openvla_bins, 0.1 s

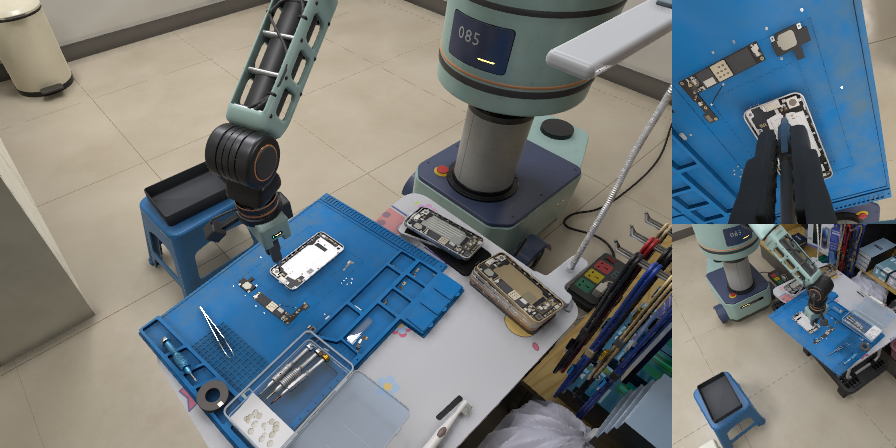R -104 60 790, 9 66 75, -58 -57 57, 10. Camera 1083, -1 -70 -71

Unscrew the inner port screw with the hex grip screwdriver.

128 126 126 128 128 128 0
